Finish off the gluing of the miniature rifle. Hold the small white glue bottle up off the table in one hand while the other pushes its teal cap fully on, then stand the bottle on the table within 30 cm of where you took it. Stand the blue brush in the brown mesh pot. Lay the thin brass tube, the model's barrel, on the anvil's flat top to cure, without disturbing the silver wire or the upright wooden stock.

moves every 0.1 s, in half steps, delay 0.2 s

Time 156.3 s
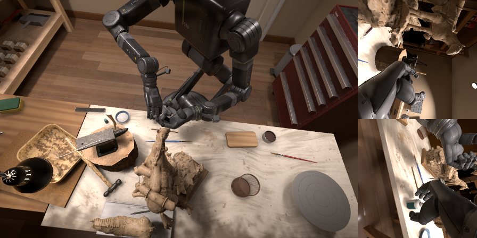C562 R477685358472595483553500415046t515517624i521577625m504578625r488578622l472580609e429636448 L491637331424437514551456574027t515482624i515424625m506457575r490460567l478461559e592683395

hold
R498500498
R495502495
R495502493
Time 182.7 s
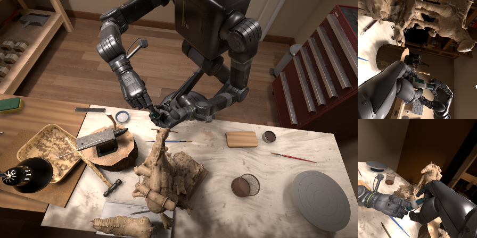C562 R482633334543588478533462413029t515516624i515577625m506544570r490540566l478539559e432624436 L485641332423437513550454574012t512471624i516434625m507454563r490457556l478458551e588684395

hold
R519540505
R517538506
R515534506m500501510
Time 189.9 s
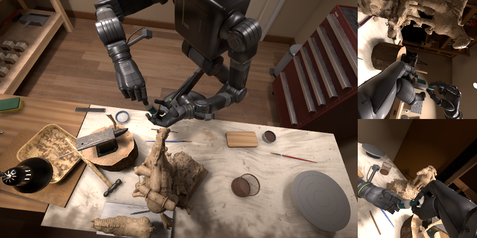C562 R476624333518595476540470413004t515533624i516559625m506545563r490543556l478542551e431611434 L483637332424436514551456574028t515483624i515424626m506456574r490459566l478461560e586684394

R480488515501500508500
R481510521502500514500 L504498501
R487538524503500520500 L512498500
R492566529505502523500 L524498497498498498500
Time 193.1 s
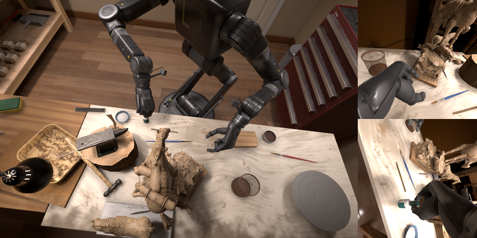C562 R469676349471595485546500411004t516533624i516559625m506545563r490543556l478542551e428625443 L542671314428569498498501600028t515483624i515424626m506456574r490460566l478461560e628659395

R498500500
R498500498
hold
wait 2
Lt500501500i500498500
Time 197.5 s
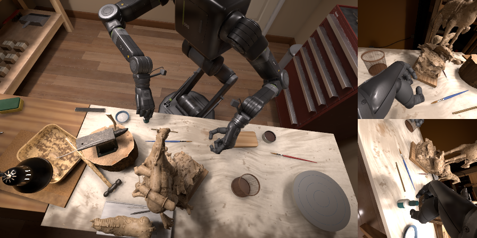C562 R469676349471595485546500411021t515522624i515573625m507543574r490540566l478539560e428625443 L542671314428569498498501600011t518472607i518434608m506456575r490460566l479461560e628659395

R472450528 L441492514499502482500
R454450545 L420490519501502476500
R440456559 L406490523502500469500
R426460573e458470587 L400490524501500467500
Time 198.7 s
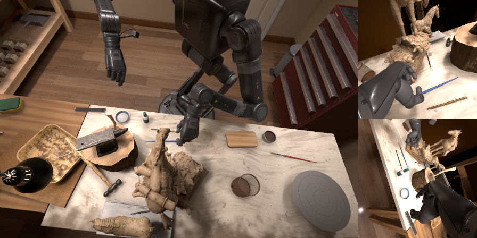C562 R437653381471594485546500411021t515522624i515573625m507543574r490540566l478539560e413611483 L508678322467594499499500600011t517472607i518434608m506456575r490460566l479461560e595667355

R421470582 L500524500
R429472571 L500512500
R444476558
R461484540
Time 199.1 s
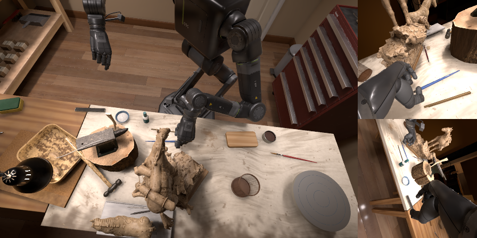C562 R421647398471594485546500411021t515522624i515573625m507543574r490540566l478539560e415609502 L507686323471596500499500600011t517472607i518434608m506456575r490460566l479461560e594668356

R473490526e507490523
R488494512
R497496505
hold
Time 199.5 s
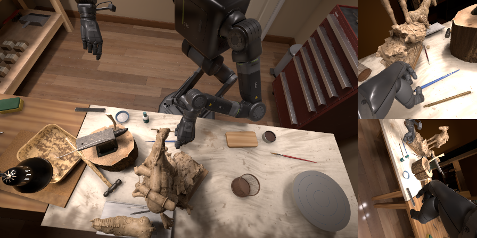C562 R412644407471595485546500411021t515522624i515573625m507543574r490540566l478539560e417608510 L507687323471596500499500600011t517472607i518434608m506456575r490460566l479461560e595668357

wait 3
L502498500
R502498498 L502498498
L502498498
hold
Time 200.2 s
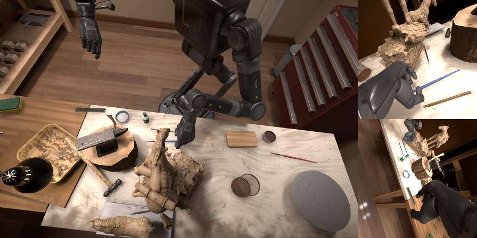C562 R411644408471595485546500411021t515522624i515573625m507543574r490540566l478539560e417607511 L507687323471596500499500600011t517472607i518434608m506456575r490460566l479461560e595668357

hold
hold
L502510500
L502522500e508504503
L502536500e511506508
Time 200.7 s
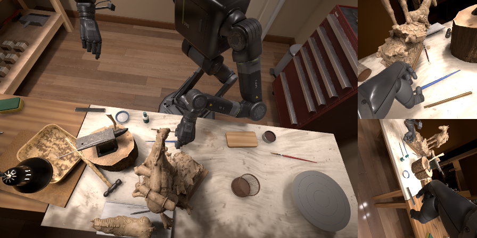C562 R411644407471595485546500411021t515522624i515573625m507543574r490540566l478539560e417607511 L507687322471596500499500600011t517472607i518434608m506456575r490460566l479461560e595668357

L502542500e510508513
L500540500e510506515
L500534502e508504513
L500520500e505502507
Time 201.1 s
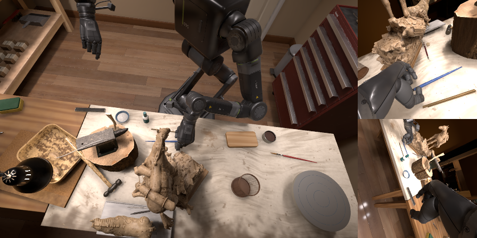C562 R411644407471595485546500411021t515522624i515573625m507543574r490540566l478539560e417607511 L507693322471596500499500600011t517472607i518434608m506456575r490460566l479461560e597669359

L502512500500498500500e503502506
hold
hold
hold
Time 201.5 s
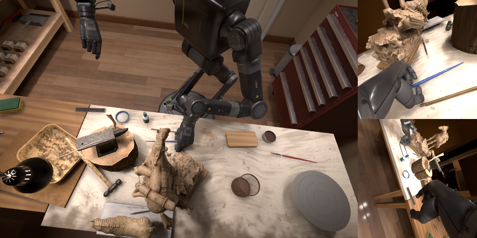C562 R411643407471595485546500411021t515522624i515573625m507543574r490540566l478539560e417607511 L507697322471596500499500600011t517472606i518434608m506456575r490460566l479461560e598669360

Lt500497500i500503500
Lt500495500i500505500
L502502498
L502500500i501505500
Li500505500
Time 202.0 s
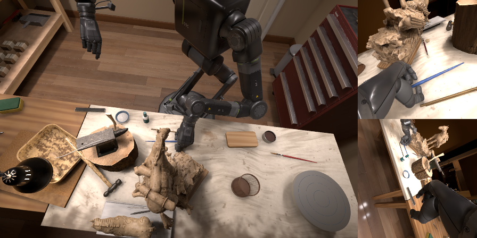C562 R411644407471595485546500411021t515522624i515573625m507543574r490540566l478539560e417607511 L507697322471596500499500600007t518469606i518437608m506456575r490460566l479461560e598669360

L500500500t499499500i500505500
Lt499498500i500505500
Lt500497500i501505500
Lt500497500i501505500
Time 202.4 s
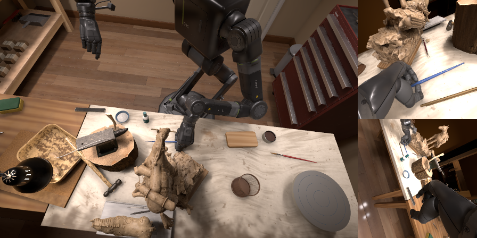C562 R411644407471595485546500411021t515522624i515573625m507543574r490540566l478539560e417607511 L507697322471596500499500600001t518466606i518443608m506457575r490460566l479461560e598669360

Lt500500499i500501499m500500499r500500499l500500499
Lt500498498i500502498m500500497r500500497l501500498
Ll501500497
L502498500t501496499i501503499m500500497r500500497
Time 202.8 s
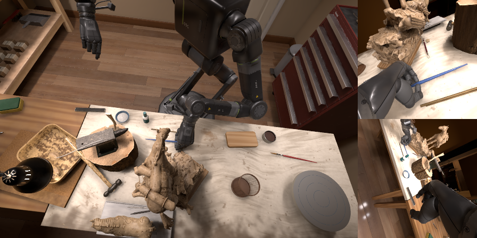C562 R411644407471595485546500411021t515522624i515573625m507543574r490540566l478539560e417607511 L507697322471596500499500600000t517465606i519445608m506456574r490460566l478461560e598669360

Lm500500497r500500497l501500497
Lt500498500m500500497r500500497
Li500502499m500500497r500499498l500499498
hold
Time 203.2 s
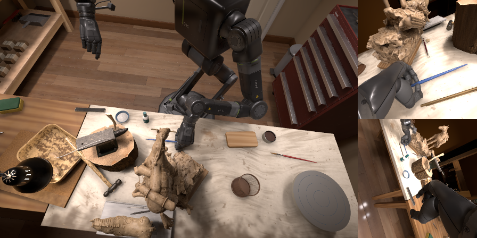C562 R411644407471595485546500411021t515522624i515573625m507543574r490540566l478539560e417607511 L508697322471596500499500600000t518464606i519446608m506456570r490460562l479461556e598669360

hold
L500496500
L500492500
L500478500
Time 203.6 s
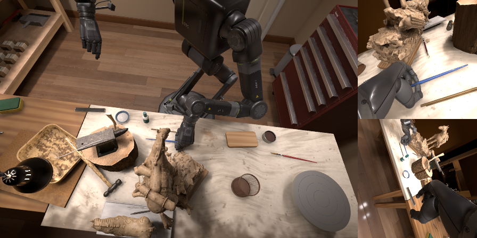C562 R411644407471595485546500411021t515522624i515573625m507543574r490540566l478539560e417607511 L508697322471596500499500600000t517465606i519446608m506456568r490459560l479460555e598669360

L500464500
L504444499498502498500
L508428499497504494500
L518408495494506489500
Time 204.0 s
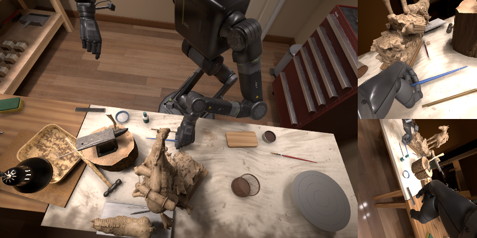C562 R411644407471595485546500411021t515522624i515573625m507543574r490540566l478539560e417607511 L508692322471596500499500600000t517465606i519446608m506456568r490459560l479460555e597669359

L525394494494510483500e479462440
L533386491491512477500t501498499e478450430
L535384491490514473500t501497499i500503499r499499499e475438423
L535390493490514473500t501496498i500503498m500500499l500499499e495396406
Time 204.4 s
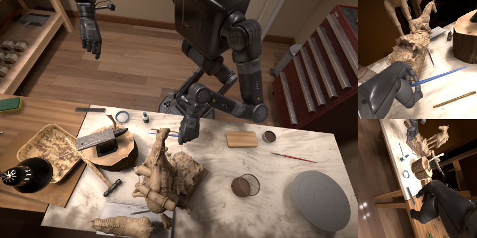C562 R411644407471595485546500411021t515522624i515573625m507543574r490540566l478539560e417607511 L512675321479598497504504600000t517465606i519446608m506456568r490459560l479460555e594665352

L533396493490514475500i501504498m500499498r500499498l500499498e519344394
L535404491491512477500t501496498m500500497r500499498e532322411
L533412491493510479500t501495498i501505498m500500497r500499498l500499498e528342441
L529418494493510481500m500499498r500499498e520368467
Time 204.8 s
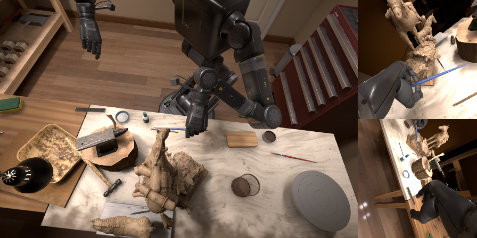C562 R411644407471595485546500411021t515522624i515573625m507543574r490540566l478539560e417607511 L519654320496599491514510599000t518464606i519446608m506456566r490458559l478459553e593646334

L527424494493510481500i501505497m500499498e517388479
L527430494494508483500l500500499e517408490
L527434492494508483500t500497499i500503499m500500501e518420497
L531436488494508483500m500501502r500500501l501501501e521436503
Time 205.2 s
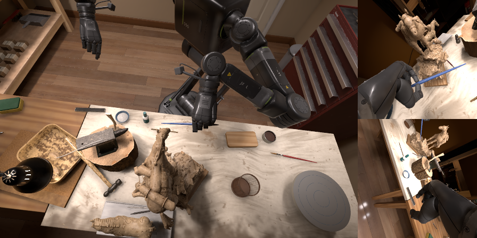C562 R411644407471595485546500411021t515522624i515573625m507543574r490540566l478539560e417607511 L525639318509599486522512597000t518464606i519446608m506455563r490457557l478458552e598618325

L543440474493512479500m500501503r500501502l501501502e532454514
L559450459490514475500m500501503r500501503l501501503e550472525
L572468441488514473500
L583492430488514471500i501503498
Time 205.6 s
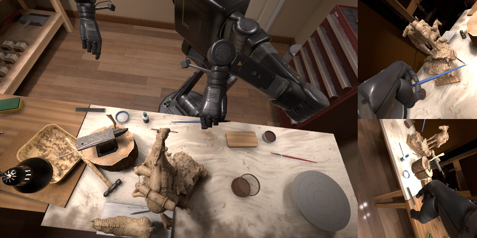C562 R411644407471595485546500411021t515522624i515573625m507543574r490540566l478539560e417608511 L533627314520596480530513595000t518465606i519446609m506456565r490458558l479459553e602606326

L586506423488514471500t501496498i501504497
L587512419488516471500t501495498m500499499r500500499l500499499
L589512419488516471500i501505497m500499498r500499498l500499498
L589512419486516472500t501494497m500499498
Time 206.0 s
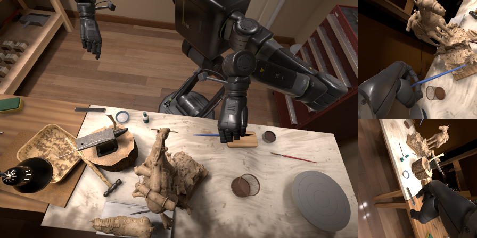C562 R411643407471595485546500411021t515522624i515573625m507543574r490540566l478539560e417607511 L549625300536589471541513590000t518465606i519446608m506456567r490458560l479460554e617603335

L589512419486516472500m500499498r500499498l500499498
L587514419486516472500m500500498r499499498e542482555
L587514419488514471500t500494497
L584514421488514473500m500500499
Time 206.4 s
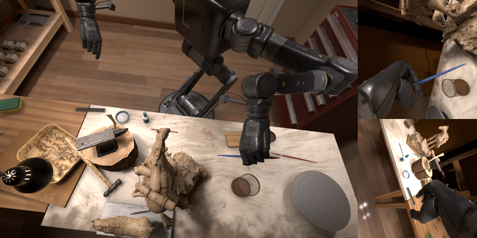C562 R411643407471595485546500411021t515522624i515573625m507543574r490540566l478539560e417607511 L568628284548578460553511584000t518464606i519446608m506455564r490457557l478458552e630598348

L576514427488514475500
L562510441491512479500
L544506457494508485500
L527502474495506491500
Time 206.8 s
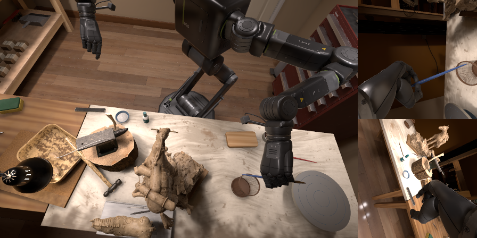C562 R411643407471595485546500411021t515522624i515573625m507543574r490540566l478539560e417607511 L584630269557565450562506578000t518464606i519446608m506455563r489457556l478458551e636595356

L510500488t500497498i500504498
Lt501498499i500503499m500501502r500501501l501501501
Lm500501503r500501502l501501502
Lm500501503r500501503
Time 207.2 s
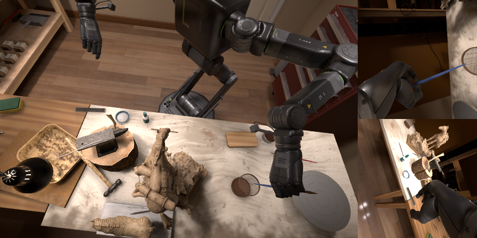C562 R411643407471595485546500411021t515522624i515573625m507543574r490540566l478539560e417607511 L590631264559560446565505576000t518464606i519446608m506455563r489457556l478458551e637593358

Lt500497499m500500502l500501502
hold
hold
L494498503
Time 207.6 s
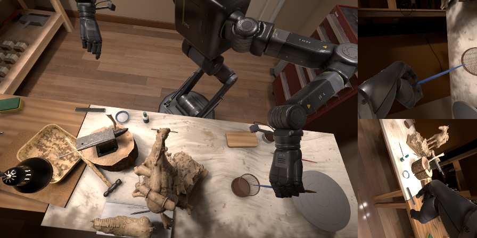C562 R411643407471595485546500411021t515522624i515573625m507543574r490540566l478539560e417607511 L590631264559560446565505576000t518465606i519446608m507456566r490458559l478460554e637593358

hold
hold
hold
L498508500502500502500
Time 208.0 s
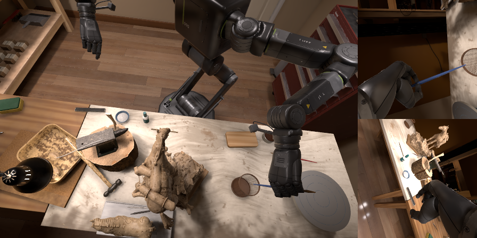C562 R411643407471595485546500411021t515522624i515573625m507543574r490540566l478539560e417607511 L589631264559560446565505576000t518465606i519446609m507456566r490458560l478460554e636593358

L498522500504500501500
L498544500507498503500
L498562498
L498578500502500502500e494514489
L498582500
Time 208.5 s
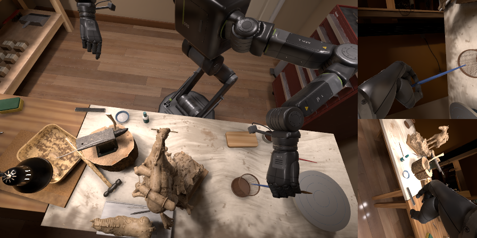C562 R411643407471595485546500411021t515522624i515573625m507543574r490540566l478539560e417607511 L589636264558562448564504576000t518465606i519446609m507456566r490458560l478460554e636594357

L498578502
L498566502
L498550502
L496536501
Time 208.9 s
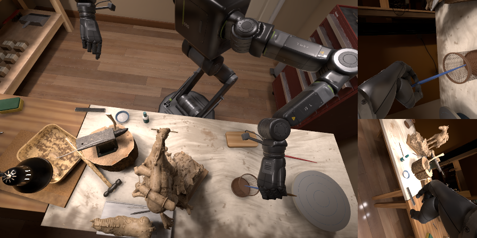C562 R411643407471595485546500411021t515522624i515573625m507543574r490540566l478539560e417607511 L589651264558563448564504576000t518465606i519446609m507456566r490458560l478460554e634596354

L498522500
L500510500
L500504502
L498500502
